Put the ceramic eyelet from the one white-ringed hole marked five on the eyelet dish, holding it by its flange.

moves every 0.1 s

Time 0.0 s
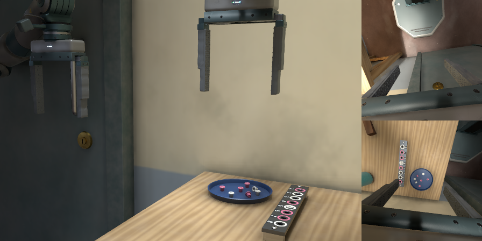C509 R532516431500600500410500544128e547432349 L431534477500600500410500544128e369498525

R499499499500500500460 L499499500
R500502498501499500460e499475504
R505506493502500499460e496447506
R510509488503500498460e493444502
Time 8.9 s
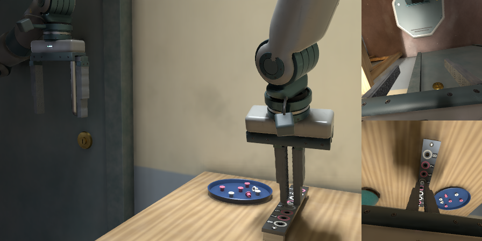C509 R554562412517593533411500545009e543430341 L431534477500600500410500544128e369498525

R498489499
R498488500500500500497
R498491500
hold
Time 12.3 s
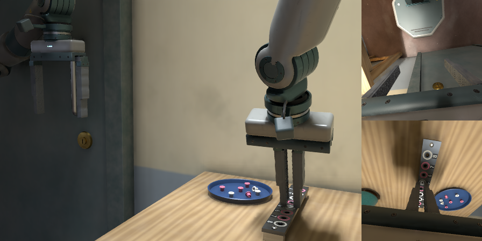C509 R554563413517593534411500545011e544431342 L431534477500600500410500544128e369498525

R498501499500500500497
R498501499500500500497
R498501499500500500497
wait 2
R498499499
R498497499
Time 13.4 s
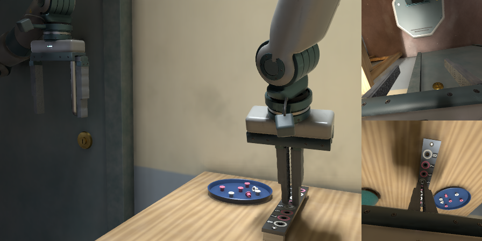C509 R554562413517593534411500545006e544430341 L431534477500600500410500544128e369498525

R498493499500500500497
R498494499
hold
hold
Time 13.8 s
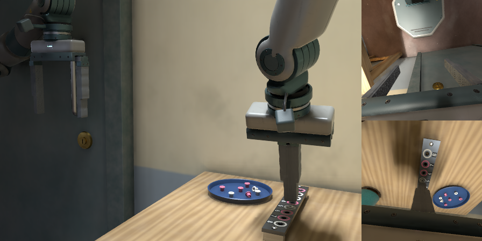C509 R554561412517593534411500545000e543428341 L431534477500600500410500544128e369498525

R499498500
hold
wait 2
R498501499500500500518
R498504499
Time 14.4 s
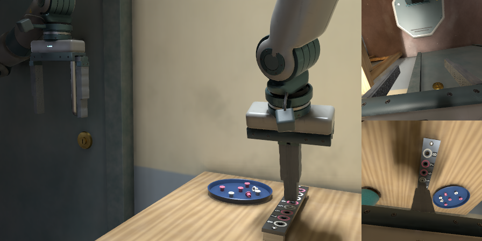C509 R554561413516593534411500545012e543428341 L431534477500600500410500544128e369498525

R498506499
R499506499
R499504499
hold
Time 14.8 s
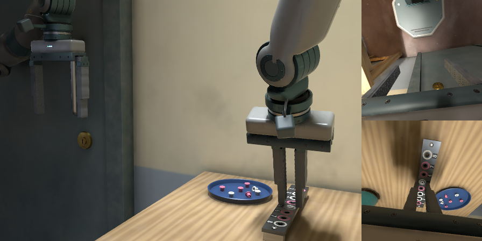C509 R554563412516593534411499545018e544430342 L431534477500600500410500544128e369498525

hold
hold
R498501499500500499497
R499502499
hold
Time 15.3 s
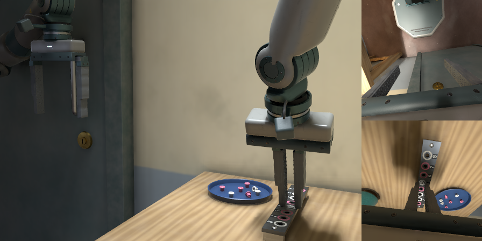C509 R554563412517593534411500545015e544431341 L431534477500600500410500545128e369498525

hold
hold
R499501499500500500495
hold
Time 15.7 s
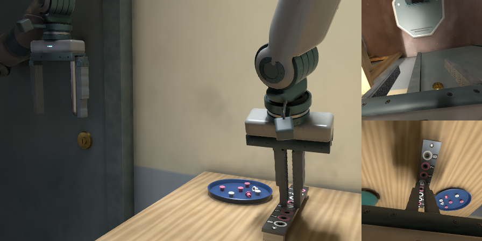C509 R554563412517593534410500545011e544431341 L431534477500600500410500544128e369498525

R499501499500500500496
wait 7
R499500499
R499499499
R499498499
R499497499
hold
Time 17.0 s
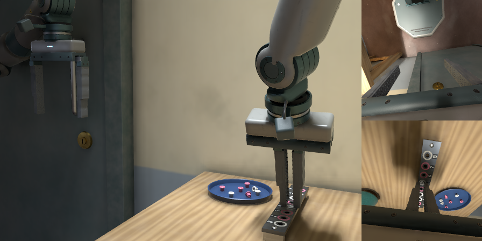C509 R554563412517593534410500545011e544430341 L431534477500600500410500545128e369498525

hold
R498499499
R498500500500500500497
hold
